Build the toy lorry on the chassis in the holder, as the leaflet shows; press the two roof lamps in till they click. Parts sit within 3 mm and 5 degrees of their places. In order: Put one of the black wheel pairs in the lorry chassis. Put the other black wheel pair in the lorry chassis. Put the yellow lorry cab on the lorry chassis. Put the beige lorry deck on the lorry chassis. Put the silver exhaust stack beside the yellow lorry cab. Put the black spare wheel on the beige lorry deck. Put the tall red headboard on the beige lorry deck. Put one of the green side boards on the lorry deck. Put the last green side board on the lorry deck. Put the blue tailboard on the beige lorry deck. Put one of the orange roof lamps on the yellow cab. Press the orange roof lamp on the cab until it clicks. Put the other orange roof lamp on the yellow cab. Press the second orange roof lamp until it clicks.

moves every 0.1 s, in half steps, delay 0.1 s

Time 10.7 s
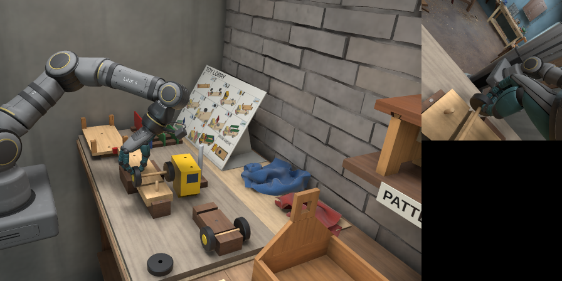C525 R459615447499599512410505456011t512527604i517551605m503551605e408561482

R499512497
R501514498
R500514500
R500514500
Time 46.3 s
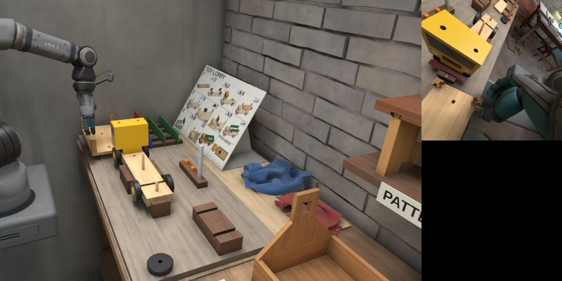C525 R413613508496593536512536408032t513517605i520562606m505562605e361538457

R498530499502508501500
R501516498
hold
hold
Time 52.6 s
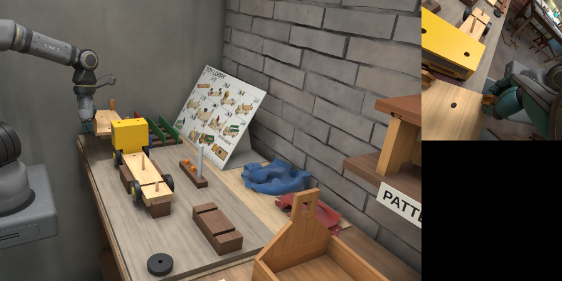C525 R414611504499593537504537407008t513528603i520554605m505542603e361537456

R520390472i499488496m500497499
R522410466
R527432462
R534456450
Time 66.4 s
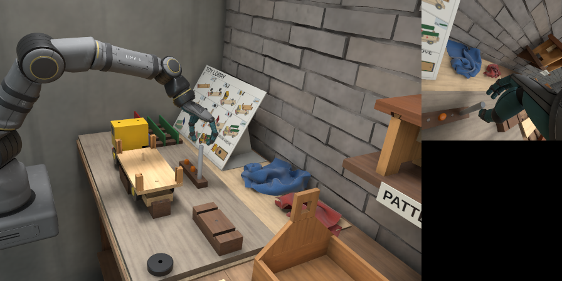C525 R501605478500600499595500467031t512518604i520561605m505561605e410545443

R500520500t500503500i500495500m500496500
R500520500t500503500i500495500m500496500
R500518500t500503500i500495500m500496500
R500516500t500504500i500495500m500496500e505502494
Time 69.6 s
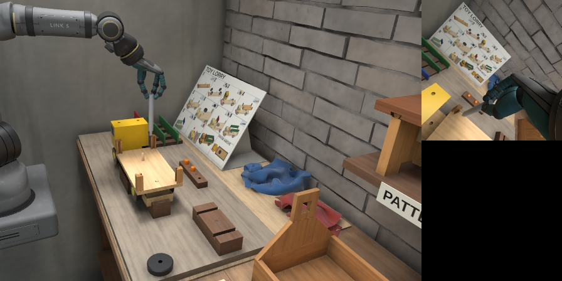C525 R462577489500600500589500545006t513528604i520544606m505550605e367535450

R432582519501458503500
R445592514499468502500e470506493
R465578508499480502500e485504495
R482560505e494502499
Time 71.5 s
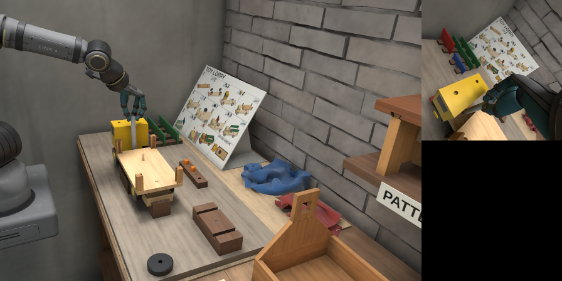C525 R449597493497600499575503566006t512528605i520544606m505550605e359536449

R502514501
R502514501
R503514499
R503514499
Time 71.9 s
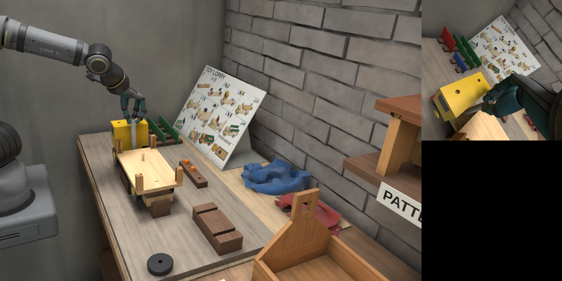C525 R449599494497600498575504566006t512528605i520544606m505550605e360536449

R503514499
R500514500
R500512500
hold
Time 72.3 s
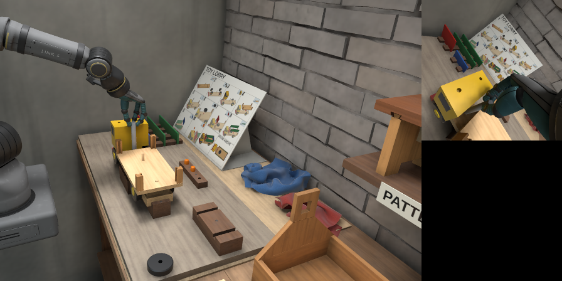C525 R449601494497600498575504566006t512528605i520544606m505550605e361536449

R503504499
Rt501505498
hold
hold
Rt500502500i500499500m500498500
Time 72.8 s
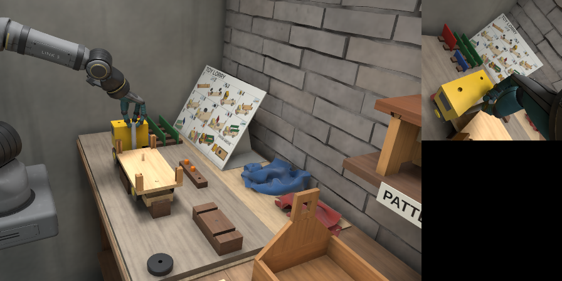C525 R449602494497600498575503566006t513528604i520544606m505550605e361536449

R500498500t500500501i500499500m500500501
Rt500499500i500501500m500501500
R503494499t500499500i500502500m500502500
R503482499t500498500i500503500m500503500
R504466497t500497500i500504500m500503500
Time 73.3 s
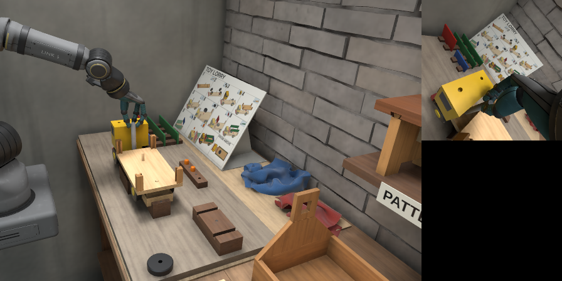C525 R448602494497600498575504566009t512527605i520544606m505551605e361536449

R507458485t500492500i500514501m500508500
R512460466t500488500i500519500m500513500
R521474435500498500500t500484500i500520500m500517500
R531490406501496498500t500482500i500519499m500518500
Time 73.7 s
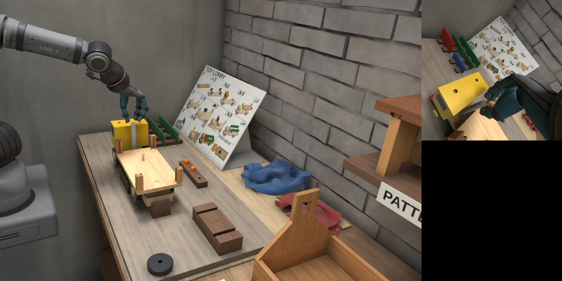C525 R450595491497600499575503566030t512518605i520559606m505562606e360536448

R539504384t500481499i500518499m500518499
R543514370501496498500t500484499i500516499m500515499
R545520365498496499500t501491500m500509500
R545524365498494499500m500503500
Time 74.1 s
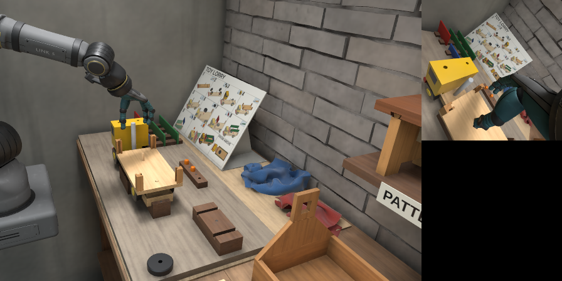C525 R454595476498600499574502567068t512499605i520579606m505580605e362536446

R546524363
R545524362500496500500
R545522362501496498500
R545524362501496498500
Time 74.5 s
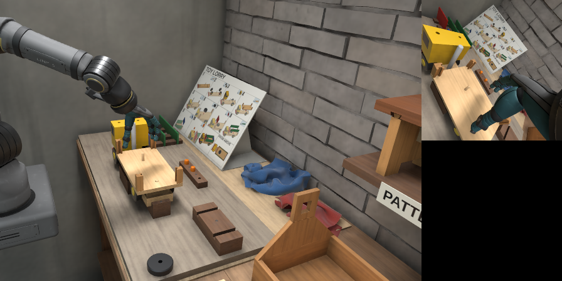C525 R462599454498600499572502569076t513495605i520584605m505584605e370534443

R544524364499494497500
R544530364
R543544370498496499500
R540560375500496500500
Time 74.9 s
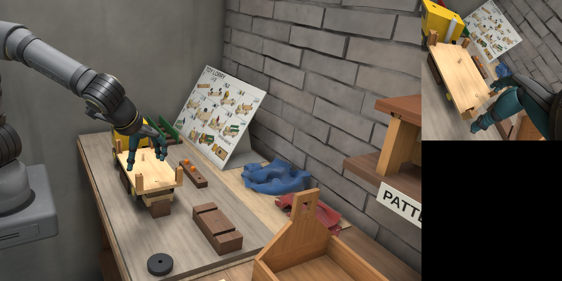C525 R469603430499600499570501572076t513495605i520584605m505584605e386535436

R540572382500496500500e584532438
R538578385501496498500
R538580385
R537580387499496497500
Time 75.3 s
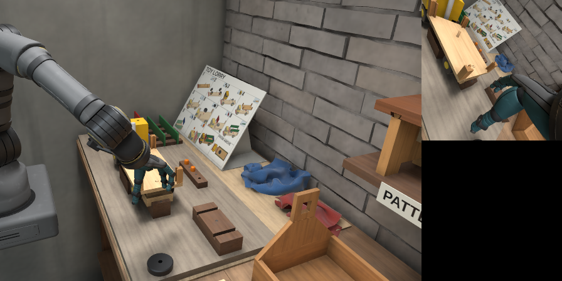C525 R475613413499600500568501573076t513495605i520584605m505584605e396539429

R534578394
R531574406498496499500
R521564432
R512550459
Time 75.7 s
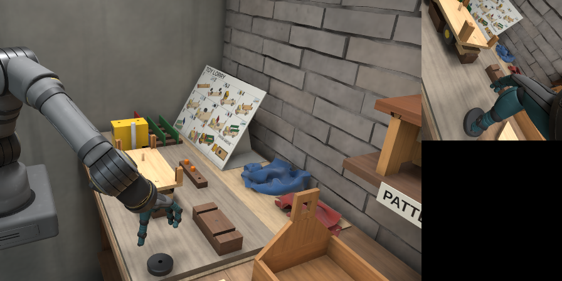C525 R480625396500600500567500575076t513495605i520584605m505584605e407548418

R506530483
R503514495
hold
hold
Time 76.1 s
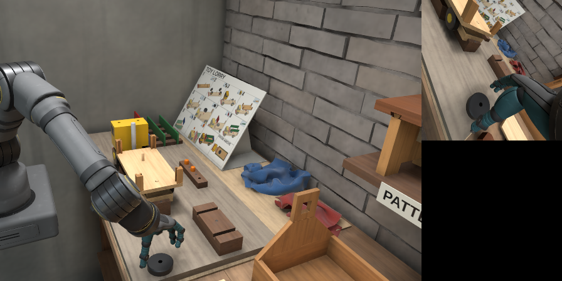C525 R482632391500600500566500575076t513495605i520584605m505584605e411553414

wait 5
R501500503
hold
hold
R501510503t500503499i500494500m500495500
R501522503503500499500
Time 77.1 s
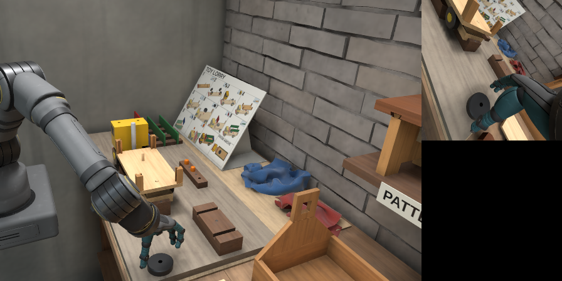C525 R482632391500600499566500575076t513495605i520584605m505583605e411553414

R502532505t500503499i500494500m500495500
R503534504t499504500i500494500m500495500
R501528503t499506500i500494500m500495500
R500522500t500506500i500494500m500495500
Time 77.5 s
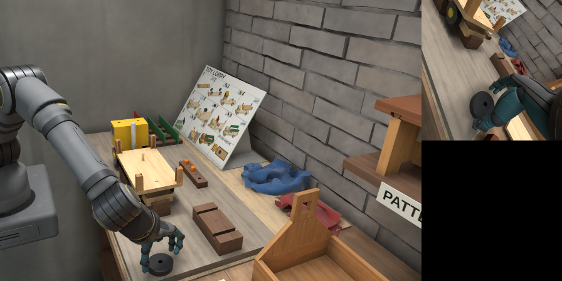C525 R482637392500600501566499575063t513500604i520575605m505577605e412554413

R500514500t500505500i500495500m500495500
Rt500505500i500494500m500495500
Rt500505500i500495500m500495500
Rt500501500i500499500m500495500
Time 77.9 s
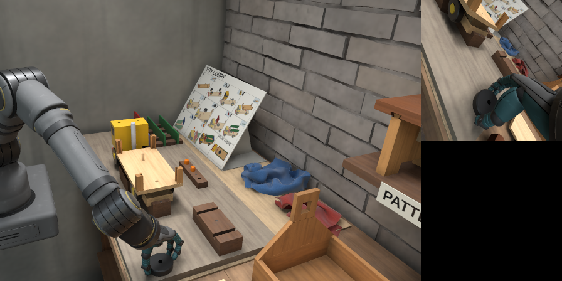C525 R482639392500600501566499575051t513506604i520569605m505570605e413555412

Rm500495500
Rt500504500i499498500m500499500
Rt500509500i499496500m500499500
hold
Rt500509500i500496500m500497499
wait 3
R501488503
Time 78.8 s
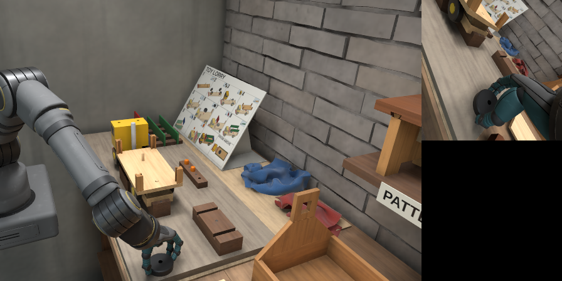C525 R482639392500600501566499575050t512507604i520569605m505569605e413555412

R500476504
R497454516500498500500
R491436533500494500500
R483420560500490500500
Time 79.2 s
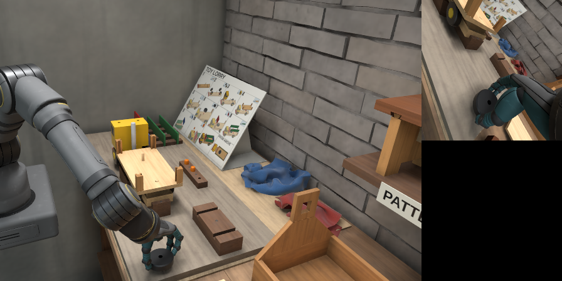C525 R482635393500600501566499575050t512507604i520569605m505569605e412554413

R476410584500488500500
R473404600500486500500
R470402607500486500500
R468402611499484502500
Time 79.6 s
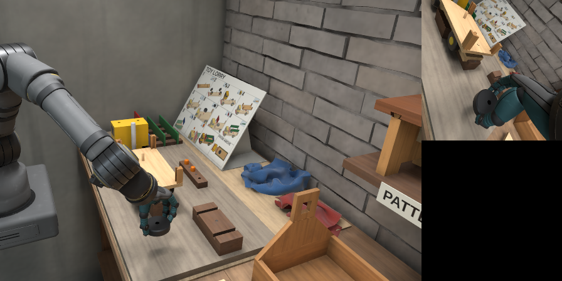C525 R478621405501600500561499579050t512507604i520569605m505569605e405546421

R468404611501484503500
R469418609501484503500
R471436610502484501500
R467462617502482501500
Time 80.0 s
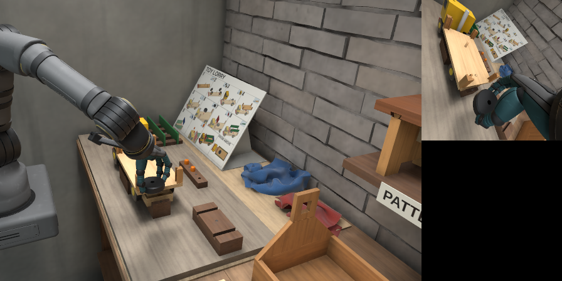C525 R473605425500600500553500585050t512507604i520569605m505569605e393538432

R466480630502482501500
R462496639500480500500
R462504643500480500500
R460510642500480500500
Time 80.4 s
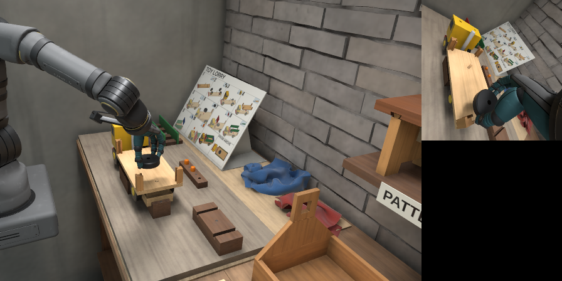C525 R467603446501600500544500590050t512507604i520569605m505569605e385535438

R462512639500480500500
R466516625502482501500
R471518605502484501500
R480524572
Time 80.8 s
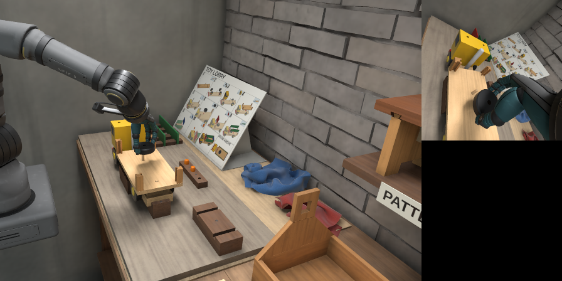C525 R461605466500600500535500594050t512507604i520569605m505569605e381535441

R490526541500494500500
R496520518
hold
hold
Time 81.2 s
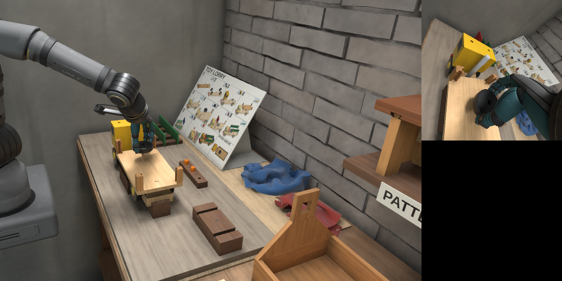C525 R460609472500600500533500595050t512507604i520569605m505569605e381535442

hold
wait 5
R502502501501500503500
R502504501504500506500
R502506501
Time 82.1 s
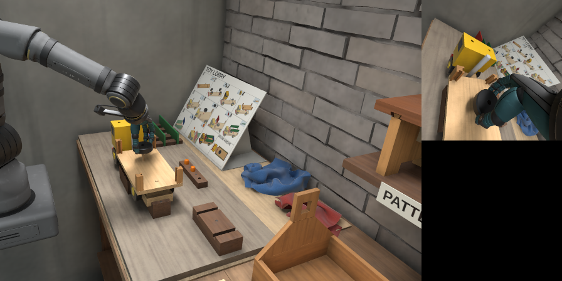C525 R460609472499600501532499595050t512507604i520569605m505569605e381535441

R503510499
R501512498
R501514498
R500514500t502508500m500497500
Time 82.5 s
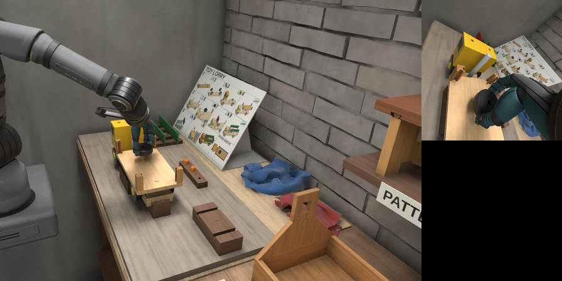C525 R460611472498600502533499595050t512507604i520569605m505569605e383535441

R500514500
R500514500
R502514501
R502514501
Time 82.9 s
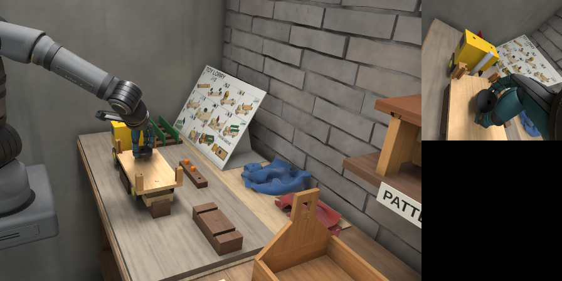C525 R460613472498600502532499595050t514507605i520569605m505569605e383535441

R502514501
R500514500t499508500
R500514500
R500514500
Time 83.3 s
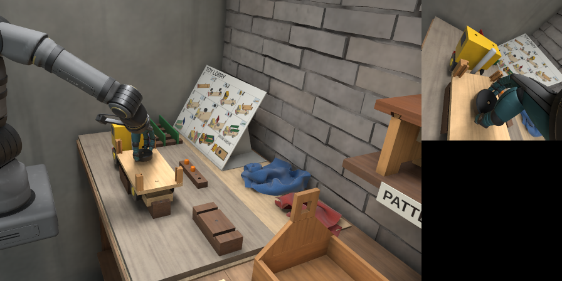C525 R459616472498600502532499595050t513507605i520569605m505569605e385535441

R502514501
R502512501
hold
hold
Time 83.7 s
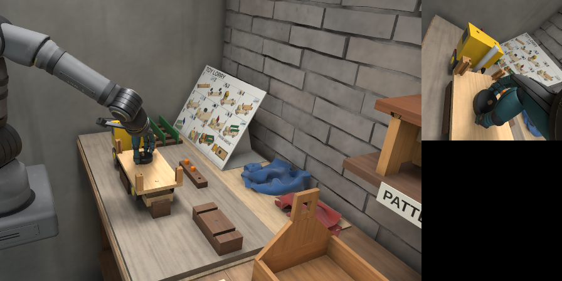C525 R460617472498600502533499595050t512507605i520569605m505569605e386535441

hold
Rt500504500i500498500m500498500
R501500498t501500500i500499500m500499500
R501498498t500499500i500501500m500501500
R501494498t500498500i500502500m500502500
R501482498t500498500i500503500m500503500
R502468501t500497500i500503500m500503500
R502460501t500493500i500509500m500509500
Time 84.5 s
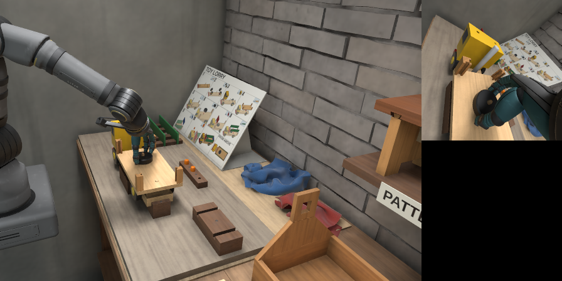C525 R459617472498600502532499595054t512504605i520571605m505571605e385535441

R502462501t500495500
R500474500
R501486498
hold
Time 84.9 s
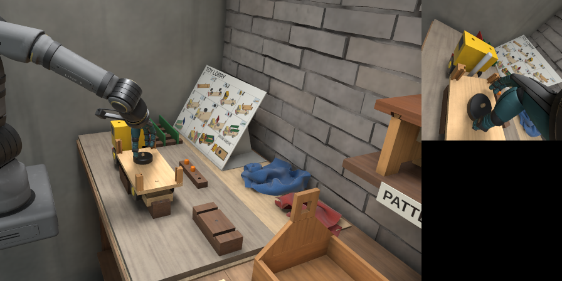C525 R460611472498600502533499595068t512499605i520579606m505579606e383535441

hold
hold
hold
R499488506t500505500i500495500m500495500
R500474515500502500500t500511500i500489500m500489500
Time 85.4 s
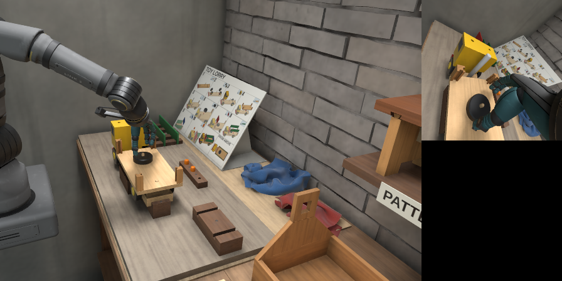C525 R460610472498600502533499595068t512499605i520579605m505580605e382535441

R494452537500508500500t500511500i500489500m500488500
R489436561500512500500t500511500i500489500m500488500
R483426585500518500500t500510500i500489500m500489500
R480426601500520500500t500510500i500495500m500495500
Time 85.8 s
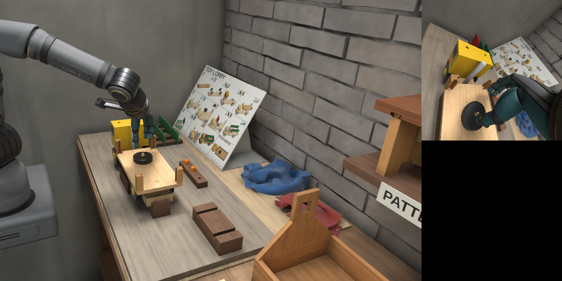C525 R459604476498600502535499593046t513509605i520568606m505568606e379535442

R476444617500524500500t500503500i500495500m500495500
R475466630500528500500t500503500
R473486639500530500500t500503499i499496499m500496499
R473500644500530500500t501513497i499493498m500493498
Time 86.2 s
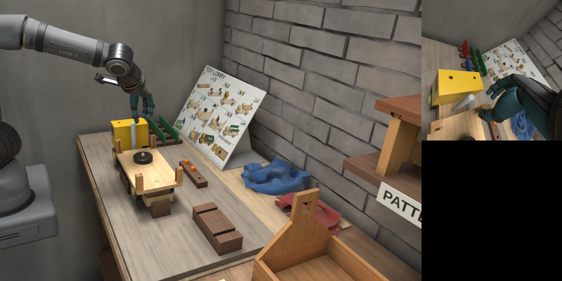C525 R455595496498600501549500587030t513517605i520560606m505560606e374534445

R472512646501530498500t500502500i500499500m500499500
R472524646501530498500t500498501i500502501m500502501
R471534643501530498500m500504501
R471542643501530498500i500502500
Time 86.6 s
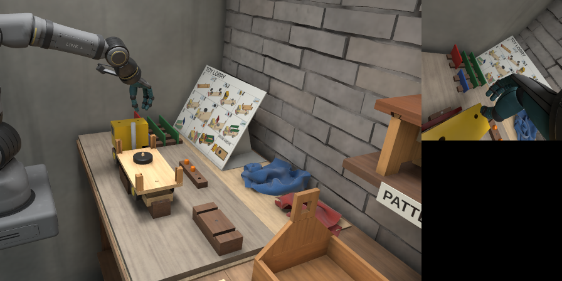C525 R450597519498600500562501578025t513521604i520559605m505558605e380535447

R472550641503530499500t500499500
R472554641504528497500
R474558640502528496500
R474558636501528498500
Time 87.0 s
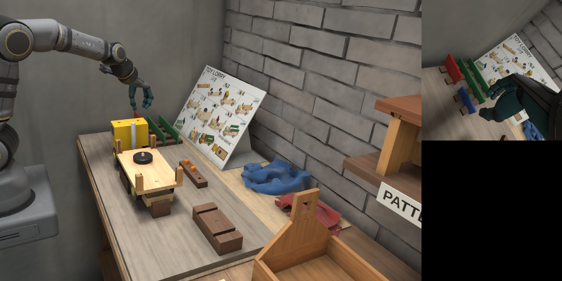C525 R446603538498600500573501569028t513519605i520560605m505560605e391538452

R476558628499528497500
R478556613499526497500
R485552584499520497500e524554582
R492546551e515540553
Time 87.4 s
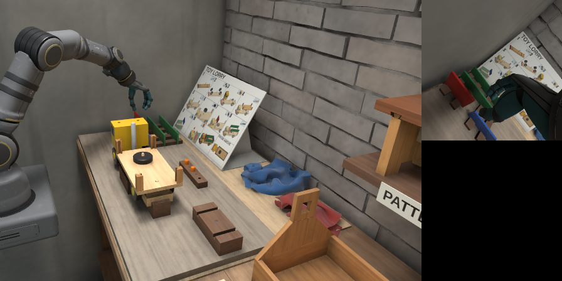C525 R442612559499600500582501557028t513519605i520560605m505560605e400546468

R499532522
hold
hold
hold
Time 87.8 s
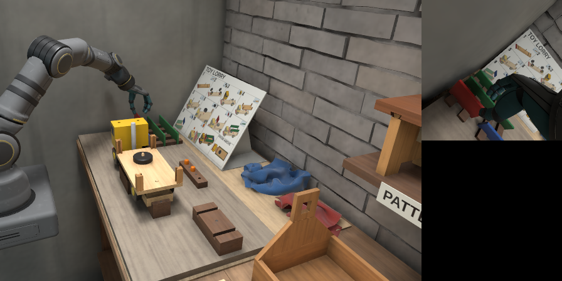C525 R441618566500600500585500553028t513519605i520560605m505560605e402551475

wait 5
R502498496
hold
hold
hold
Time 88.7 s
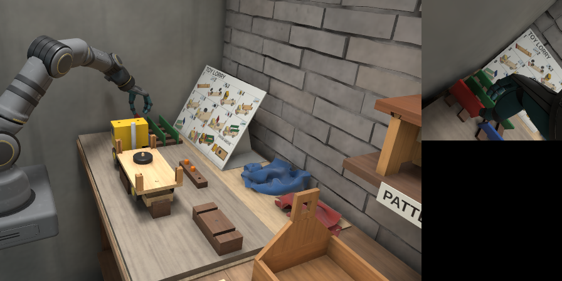C525 R441618565500600500585500553028t513519605i520560605m505560605e402551475

R501510498t500504500i500498500m500497500
R501520498500502500500t500506500i500495500m500495500
R501530498m500495500
R501532498t500505500i500495500m500495500
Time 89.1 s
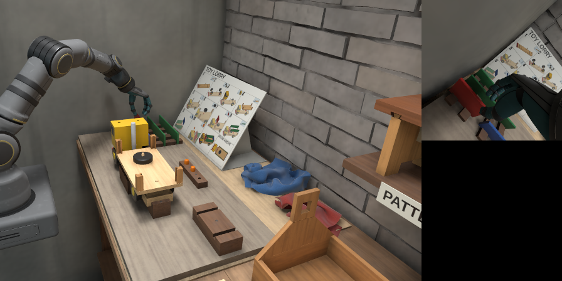C525 R441620565500600500585500553020t513524605i520556605m505556605e402552476

R503528499t500505500i500495500m500495500
R501522498t500505500i500495500m500495500
Rt500505500i500495500m500495500
R501506498t500505500i500495500m500495500
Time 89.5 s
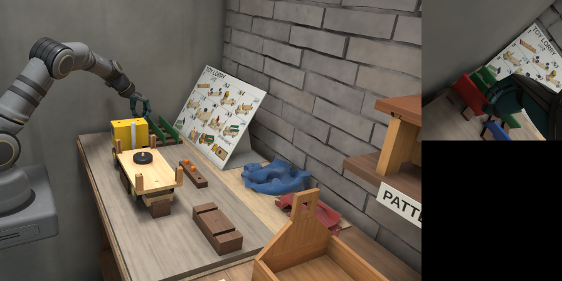C525 R441624565500600500585500552009t513529605i520550605m505550606e402553477

Rt500505500i500495500m500494500
Rt500505500i500495500m500494500
Rt500502500i500499500m500496500
Rt500506498i499498499m500498499
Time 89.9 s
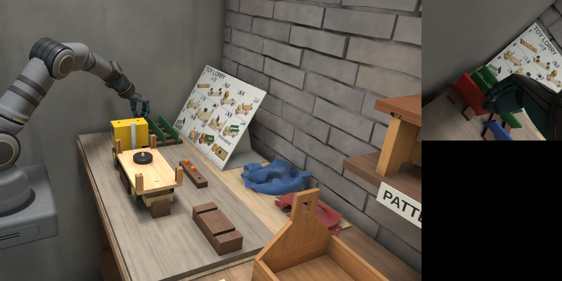C525 R441624565500600500585500552003t513531606i520547606m505546606e402553477

Rt501511496i499496498m500497497
Rt501512495
Rt501512496i499494498m499494497
hold
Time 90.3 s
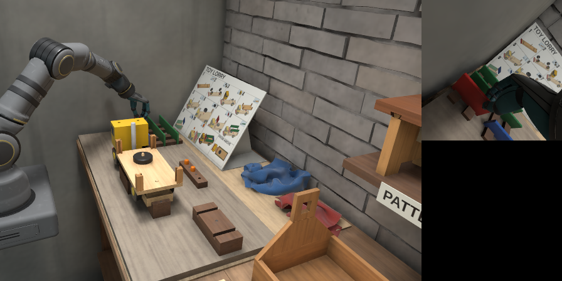C525 R441625565500600500585500552002t513532605i520547606m505546606e402553477

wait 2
R501488498
R502474496
R503448493500502500500
R503426484500508500500
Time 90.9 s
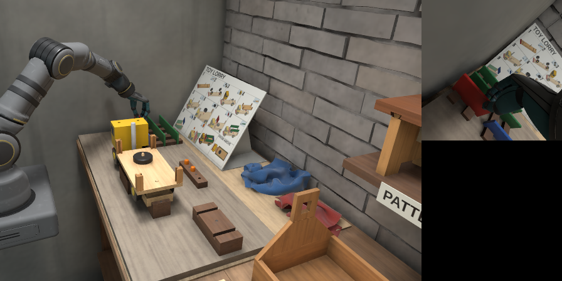C525 R441623565500600500585500552002t513532605i520547606m505546606e402552476

R503412464500520500500
R505410443498532499500
R506420426498542499500
R507430413496546500500
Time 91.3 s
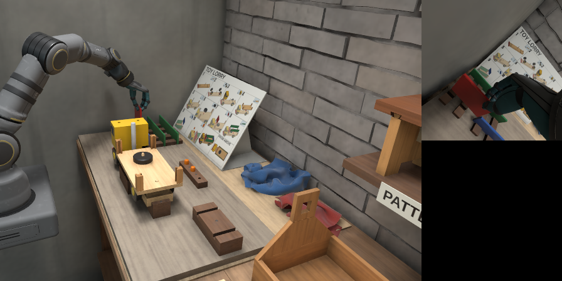C525 R441611561500600500589500545002t513532605i520547606m505546606e399548472

R507440409496550500500
R508442407496552500500
R508444407496552500500
R510444408496552500500
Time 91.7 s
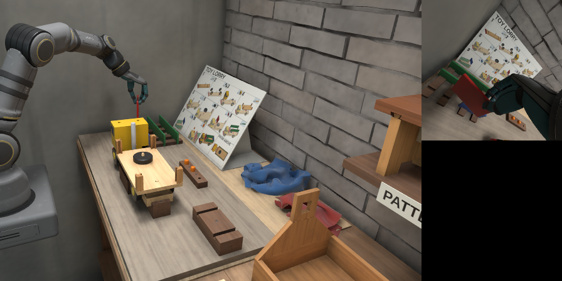C525 R442600546500600498599500517002t513532605i520547606m505546606e392541464

R508446407495552502500
R510446408496552503500
R508446407496552503500
R510446408497552501500
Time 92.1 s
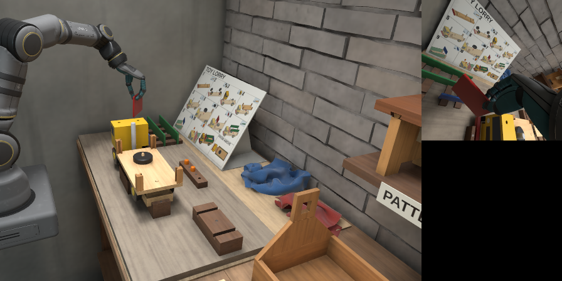C525 R443591531499600497599501489002t513532605i520547606m505546606e388539459

R509452405496552500500
R511460406495552502500
R511470406495554502500
R510476408496554503500
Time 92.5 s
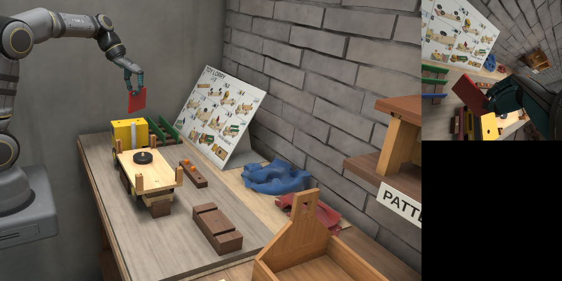C525 R444584519497600496594501466002t513532605i520547606m505546606e386537456

R508482407496552503500
R508482407496552503500
R510484408496552503500
R509486409496550503500
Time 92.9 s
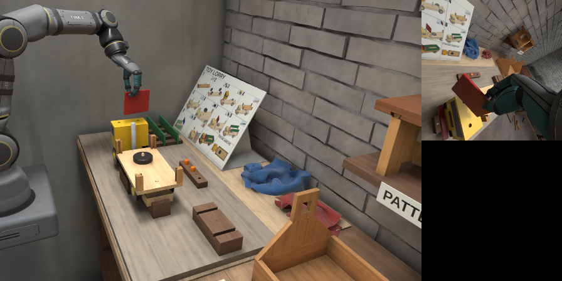C525 R446581504495600496580501440002t513532605i520547606m505546606e384536453

R508494416496548503500
R507504424496542503500
R506528439498534504500
R506548454499524502500
